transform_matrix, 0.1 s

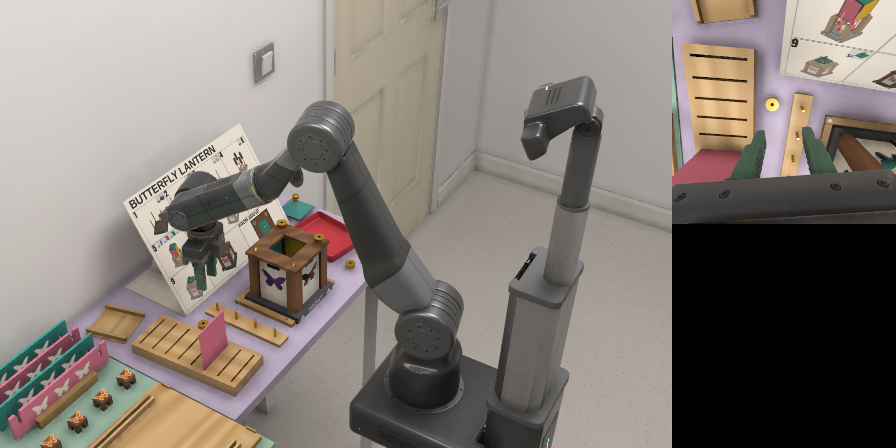R 571 61 134, 1 0 -100, 22 -98 0, 40. Base. Camera -444 1200 1378, 42 -69 -59, -85 -52 1
matrix: 0.976 0.216 0.006 0.571 0.216 -0.976 -0.001 0.061 0.006 0.002 -1.000 0.134; gripper: 0.040
base: 0.000 0.000 0.000

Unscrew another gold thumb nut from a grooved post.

matrix: 0.968 -0.250 0.004 0.566 -0.250 -0.968 -0.004 0.042 0.005 0.003 -1.000 0.164
